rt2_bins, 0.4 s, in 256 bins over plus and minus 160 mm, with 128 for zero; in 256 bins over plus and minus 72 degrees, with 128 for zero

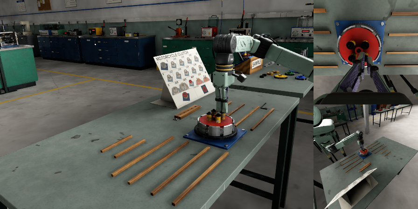R 449 474 116, 0 -1 -100, 25 -97 1, 5. Base. Camera -206 1265 468, 77 -55 -31, -59 -80 -4

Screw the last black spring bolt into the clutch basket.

0 127 128 128 128 128 36 241 128 128 128
